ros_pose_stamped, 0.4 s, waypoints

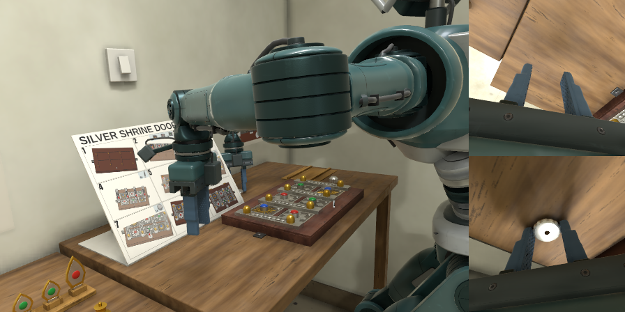R 578 -33 18, -13 11 -99, -64 -77 0, 36. L 330 410 113, 0 0 -100, 34 -94 0, 40. Base. Camera -88 834 359, 60 -77 -21, -80 -60 -5
right_pose: {position: {x: 0.5784, y: -0.0328, z: 0.0181}, orientation: {x: -0.937, y: 0.339, z: 0.081, w: 0.029}}
right_gripper: {position: 0.0359}
left_pose: {position: {x: 0.3304, y: 0.4104, z: 0.1131}, orientation: {x: 0.985, y: 0.175, z: 0.000, w: 0.001}}
left_gripper: {position: 0.0403}
base: {forward: 0.0000, left: 0.0000, turn_left: 0.000}

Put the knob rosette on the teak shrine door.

right_pose: {position: {x: 0.5515, y: -0.0314, z: 0.0746}, orientation: {x: -0.936, y: 0.340, z: 0.080, w: 0.029}}
right_gripper: {position: 0.0003}
left_pose: {position: {x: 0.3303, y: 0.4104, z: 0.1132}, orientation: {x: 0.985, y: 0.175, z: 0.000, w: 0.001}}
base: {forward: -0.0002, left: 0.0001, turn_left: 0.000}
